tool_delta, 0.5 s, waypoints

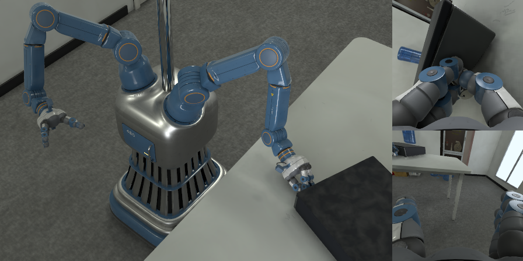R -499 1461 1328, 61 7 -79, -78 -9 -61, 115, tips 0 -72 116, 15 70 117, -15 70 117. L 372 1517 1118, 46 29 -84, -56 83 -2, 0, tips 0 6 112, 17 -2 117, -19 -2 116. Camera 1561, -1 74 67, 100 1 0

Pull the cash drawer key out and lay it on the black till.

R500500500 L497506482500500500500t500493494i499503498m504506497
